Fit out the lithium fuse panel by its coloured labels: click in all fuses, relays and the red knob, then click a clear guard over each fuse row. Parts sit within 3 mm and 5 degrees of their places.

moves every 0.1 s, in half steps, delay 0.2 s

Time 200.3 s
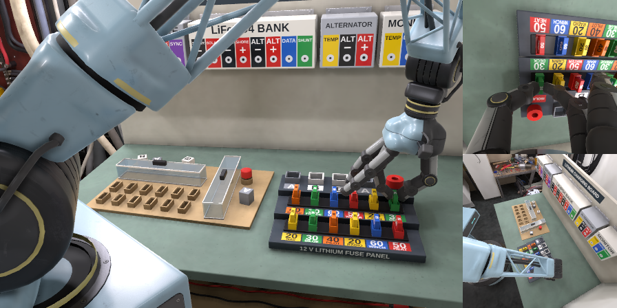C524 R582608438487599504404487523001t500489673i530606672m500513677r470594676e539465364

Rt500517492i500501499m500471486
Rt500501500i500501500m500499500
Rt500499500m500500501
Ri500502499m500500499
Rt500500499m500500499
Rt500500499i500499501m500500499
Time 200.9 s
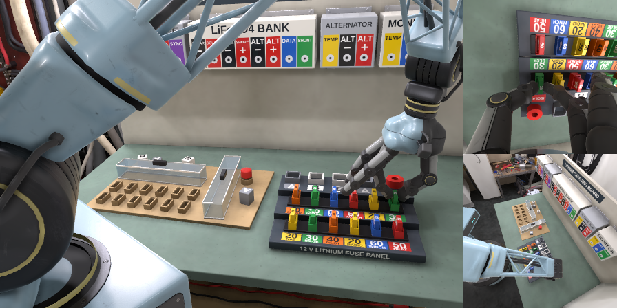C524 R582608438487599504404487523005t500487675i530605672m500515678r470594676e539465364

Rt500499499i500499500m500501499
hold
hold
hold
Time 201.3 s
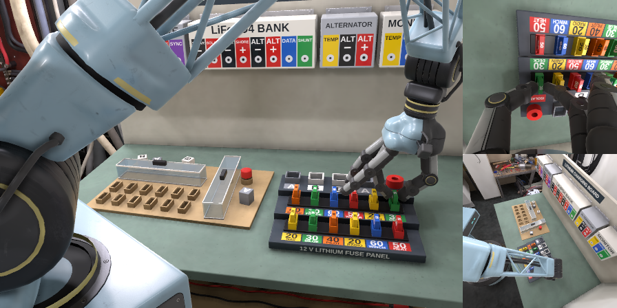C524 R582608438487599504404487523008t500485674i530604673m500516677r470594676e539465365

R500492500
R500480500
R489466506500504500500
R471460515500510500500i500508495r500502499
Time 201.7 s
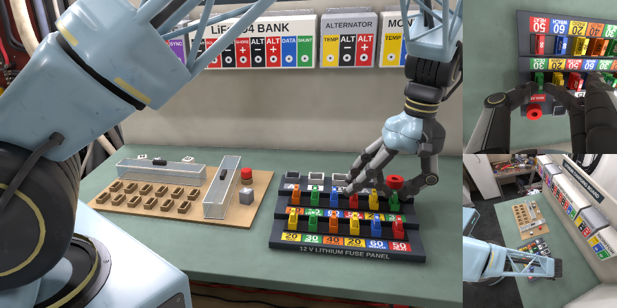C524 R582607438487599504404487523008t500485674i530599675m500516676r470594676e539465364

R445464529499522498500t500493501i500511493m500505501r500515492e454458522
R421476545499536498500t500488502i500518488m500509501r500520489e442456539
R403490554499546498500t500486502i500514490m500511501
R397498556499550498500i500517487m500509501r500515490
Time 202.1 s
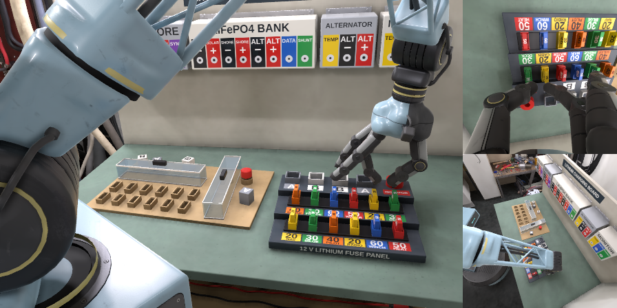C524 R573600443489599505408488537016t500480674i530606672m500520677r470606671e530456368

R395500554499550498500i500510492r500512491
R395498557499550498500i500509492r500510492
R395498557497552500500t500498500
R395500557497552500500
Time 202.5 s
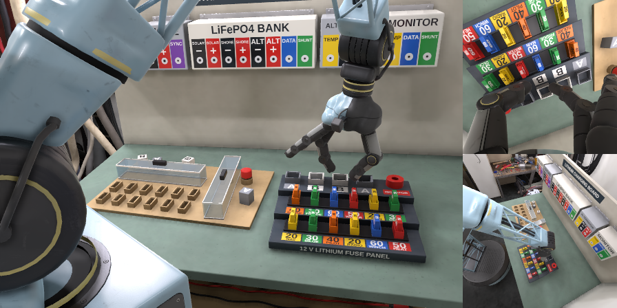C524 R552600455492599508426489567034t500471675i530622659m500528678r470622659e516449379

R397500556500550500500i500505496
R398500554500548500500i500505496
R401498552499548498500
R403498554497546500500
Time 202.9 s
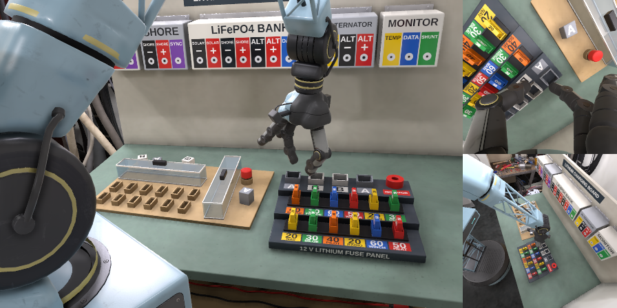C524 R533600465495599509451490587036t500470675i530621660m500528678r470624657e505446387

R403500554497546500500
R406500551497546500500
R404500552499546498500
R404500552500546500500
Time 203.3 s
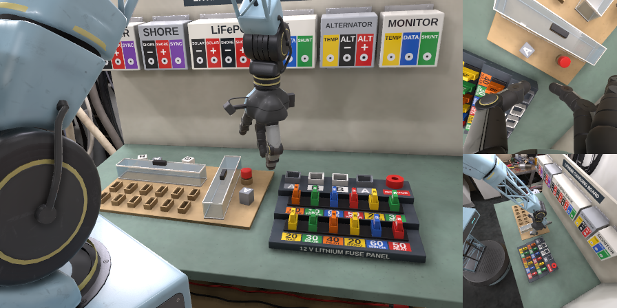C524 R511600477499600508486492599036t500469675i530625657m500528678r470624657e484444400

R406500551500546500500
R406500551498546501500
R401498555498546501500
R399500556497548500500
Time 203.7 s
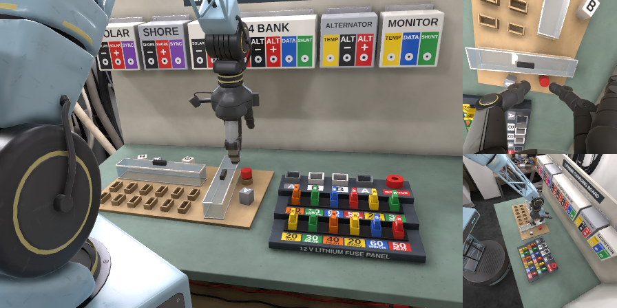C524 R494600486501600508515492599036t500469675i530625657m500528678r470624657e472445407

R398500557499550498500
R395500557500550500500
R395500557500550500500
R396498558498550501500
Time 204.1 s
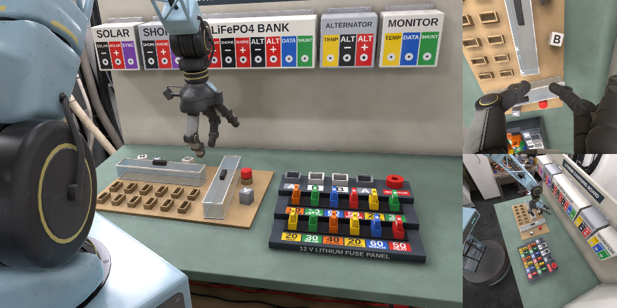C524 R474600498503600505548494588036t500469675i530625657m500528678r470624657e455448415

R395500557498550501500
R396502558501550502500
R398504557501550502500e415540527
R398510557501550502500e416548528
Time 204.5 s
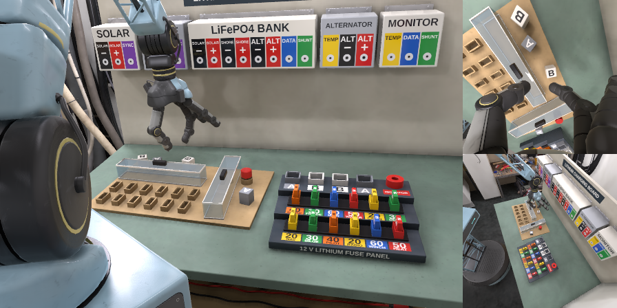C524 R453599510504600503576495565036t500469675i530625657m500528678r470624657e437454421

R398520557500550500500e423556531
R415532547500546500500e439558529
R435542534501538502500e453554528
R464542519501528502500
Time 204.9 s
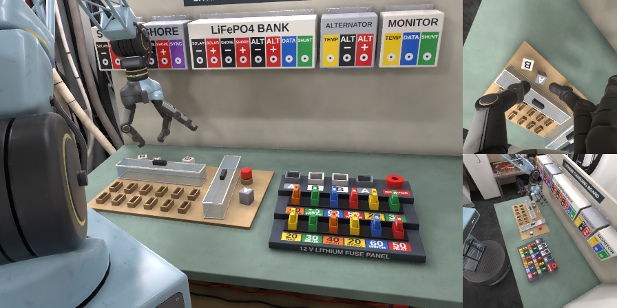C524 R432602521504600501594496535036t500469675i530625657m500528678r470624657e421464427

R484536509501518502500
R497522502501510502500
hold
hold
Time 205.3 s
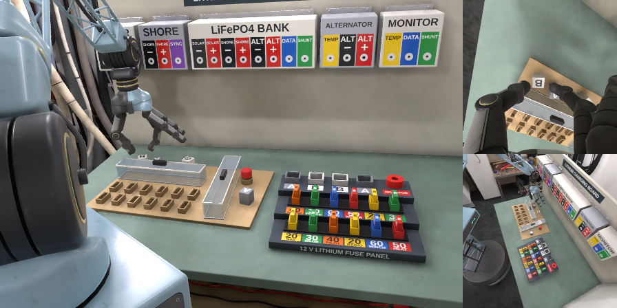C524 R425610525504600500598496517036t500469675i530625657m500528678r470624657e414473432

hold
R502500499
hold
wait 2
R502498499
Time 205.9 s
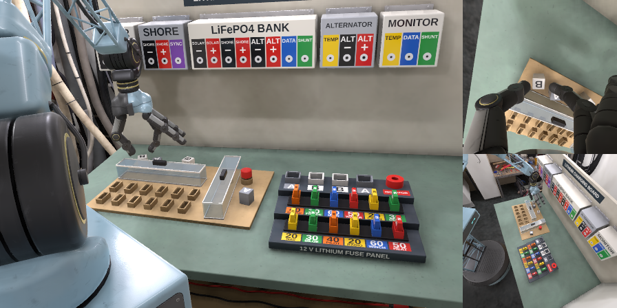C524 R425611525503600500599497516036t500469675i530625657m500528678r470624657e414473432

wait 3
R499512496500498500500
R498522491500496500500
R498528491
R499522496
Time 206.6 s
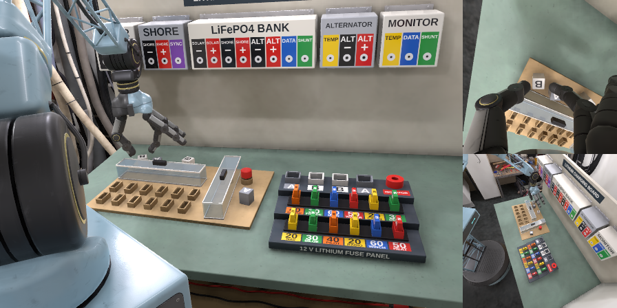C524 R425613524503600500598497517036t500469675i530625657m500528678r470624657e414474432

R499518498
R500512500t500501500m500499500
R500506500t500504500m500495500
Rt500508500m500492500
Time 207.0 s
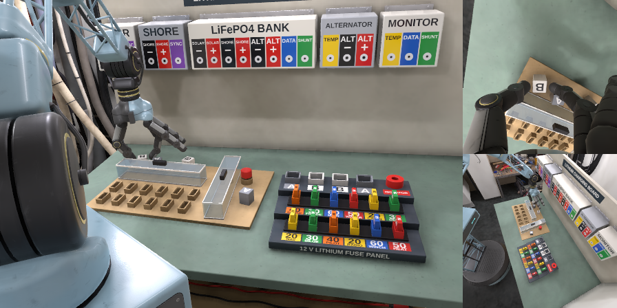C524 R425617524503600500598497518036t500469675i530625657m500528678r470624657e414475433

Rt500509500m500495500
Rt500504500m500495500
Rt500505499i500499501m500490497r500499500
Rt500518492i500496503m500468485r500496504
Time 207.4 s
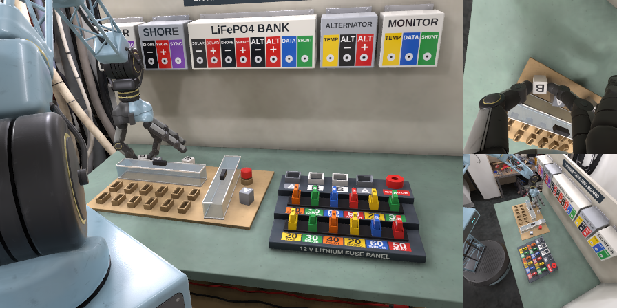C524 R425617524503600500598497518025t500475676i530625657m500524678r470624657e414476434

R500500500t500532484i500493506m500451470r500493506
Rt500536480i500493506m500447465r500492506
Rt500536481i500492506r500492506
Ri500492506r500492506
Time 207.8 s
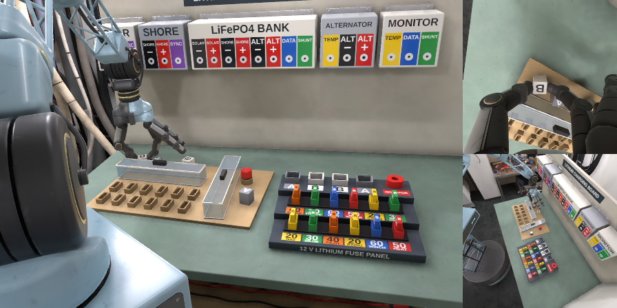C524 R425617524503600500598497518021t500477675i530619662m500521677r470618662e414476434

Ri500492506r500492505
R500498500i500492505r500492505
R500488500i500492505r500492505
R502474499i500493504r500492505
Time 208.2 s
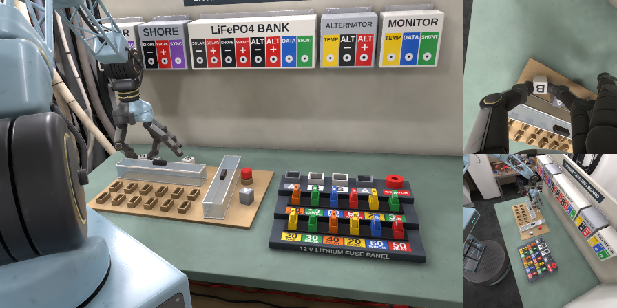C524 R425617524503600500598497518020t500478675i530611668m500521677r470610668e414476434

R509454496i500493504r500492505
R518442491500498500500
R543434480500486500500i500495503r500496502
R566434468500470500500
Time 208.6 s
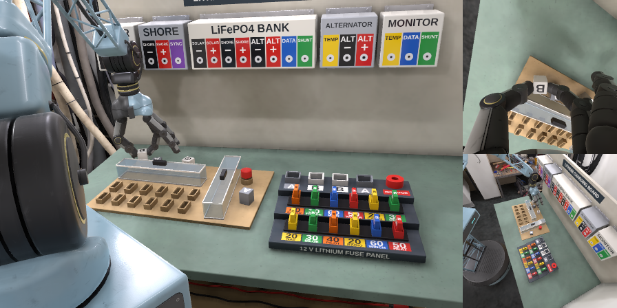C524 R426611523503600501598497518020t500478675i530603673m500521677r470600674e414473432

R587444456500450500500
R597458452498434501500r500498500
R604474449497428500500
R607482449499426498500r500498501
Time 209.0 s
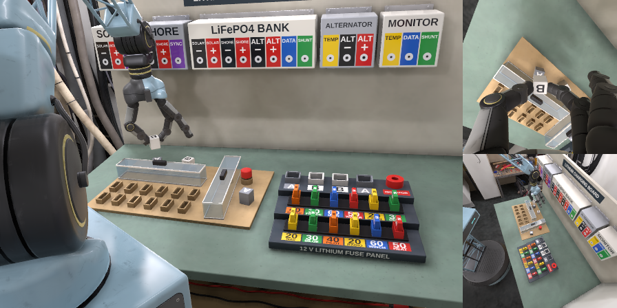C524 R442598515503600502587496548020t500478675i530599675m500521677r470597676e428458423

R607490449500426500500
R607494449500426500500
R609498448498426501500
R606498448498426501500
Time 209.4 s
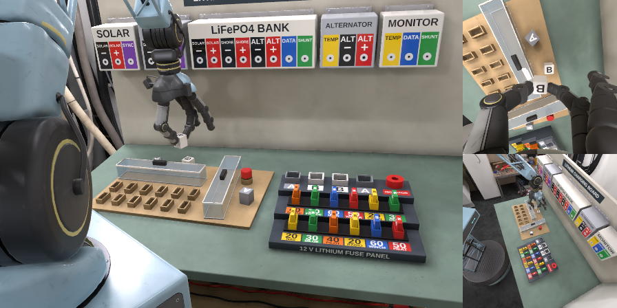C524 R463596505502600504551496586020t500478675i530599675m500521677r470595676e447450417

R607498449500428500500e587484469
R604500449500428500500
R601500451500430500500
R604500452500430500500
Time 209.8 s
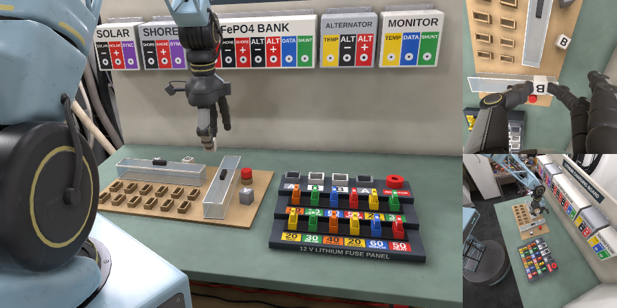C524 R482595496500600505509495600020t500478675i530599675m500521677r470595676e461447412

R604500452500430500500
R601500451500430500500
R601500451498430501500
R601500451500430500500
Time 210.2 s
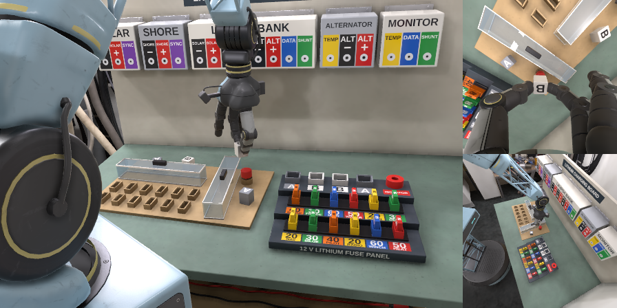C524 R503596486498600504460495591020t500478675i530599675m500521677r470595676e479446405

R603500450501428502500
R604500449501428502500
R598500454500434500500
R582500463500444500500
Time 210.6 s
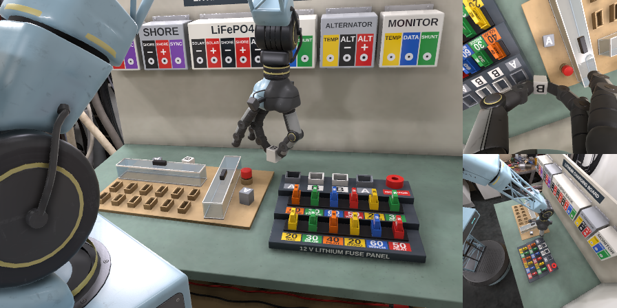C524 R523595476496600503421495561020t500478675i530599675m500521677r470595676e496447396

R558502474500458500500
R538506481500470500500
R520508490500484500500
R506502498
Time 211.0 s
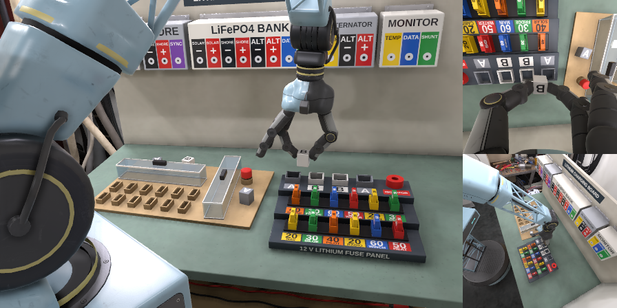C524 R539596468495600501404495528020t500478675i530599675m500521677r470595676e509450388

hold
hold
R500500500
hold
R500500500500498500500
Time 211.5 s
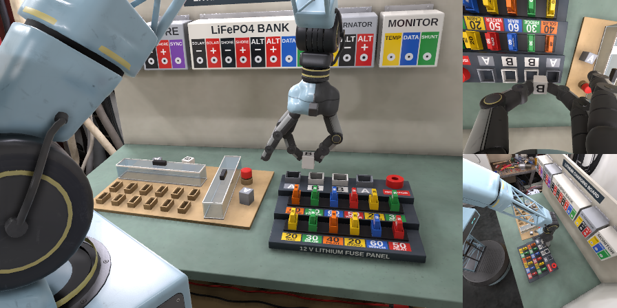C524 R541597468495600501403495524020t500478675i530599675m500521677r470595676e512451387

R509504498
R524510495500500500500
R528518494e512512506
R520522497
R507520500
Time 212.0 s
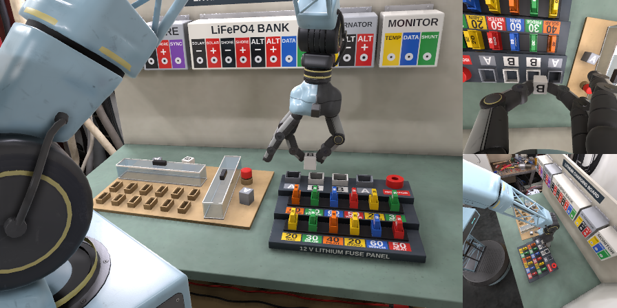C524 R544598467495600501403495523020t500478675i530599675m500521677r470595676e514453387

R504518499
R502514499
R500514500
R500510500
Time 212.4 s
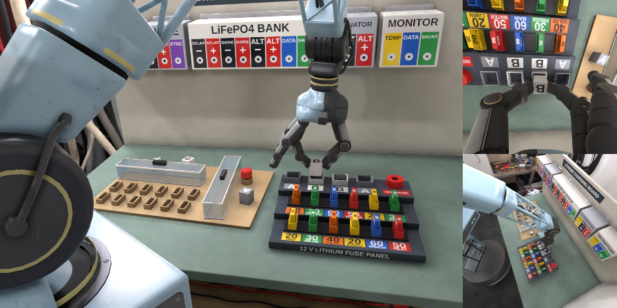C524 R545602467495600501403494523020t500478675i530599675m500521677r470595676e515455389

hold
R500502500
hold
hold
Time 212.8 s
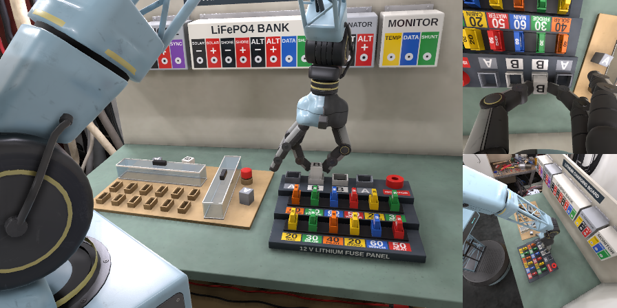C524 R545603467495600501403495523020t500478675i530599675m500521677r470595676e515455389

R500512500
R500524500
R500536500
R499538498
R499536498
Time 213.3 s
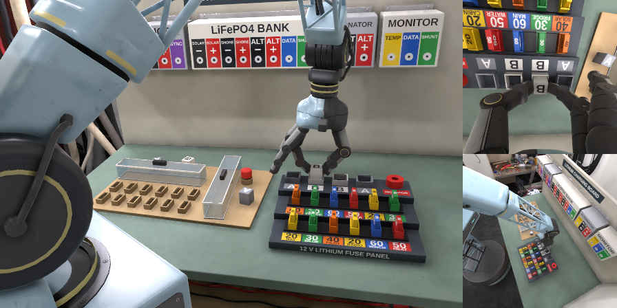C524 R545605467495600501403495523020t500478674i530599675m500522677r470595676e516456390

R500528500
R498516501
R498504501
R498498501
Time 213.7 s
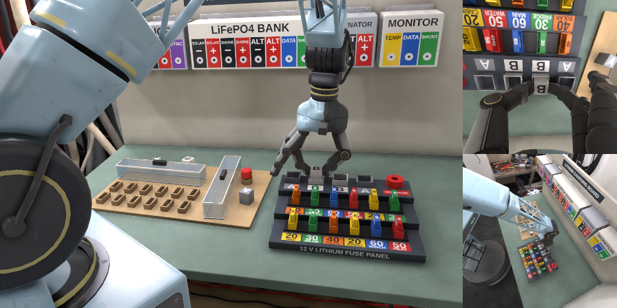C524 R546606467495600502403495523020t500479673i530599675m500522677r470595676e517457390

R498496501
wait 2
Rt500518493m500470487
R500498500t500501500m500499500
Rt500499500m500500501
Rm500501500
